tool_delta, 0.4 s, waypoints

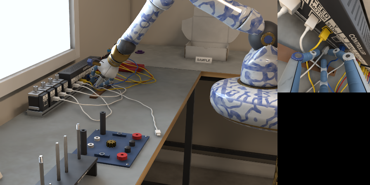R -173 500 1670, -52 75 40, 24 -33 92, 26, tips 0 -21 146, 18 11 147, -18 10 147. Base. Camera 527, 1 31 95, 100 -2 0

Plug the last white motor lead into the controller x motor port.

R506502511499499501502t500498501i500500500m499500500
